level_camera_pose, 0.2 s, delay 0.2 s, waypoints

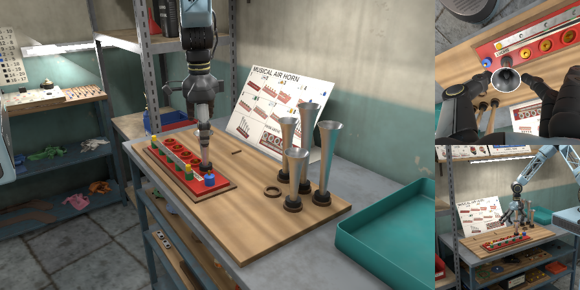R -56 355 853, 0 100 -1, -12 1 99, 58, tips 0 -42 176, 30 122 159, 0 39 178, -30 125 157. Base. Camera 523, -2 42 91, 100 4 0
R486589463500600499488501599058t500500500i500500500m500500500r500500500 B500500500

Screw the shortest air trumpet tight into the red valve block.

R486589463500600499424500565058t500499500i500503497
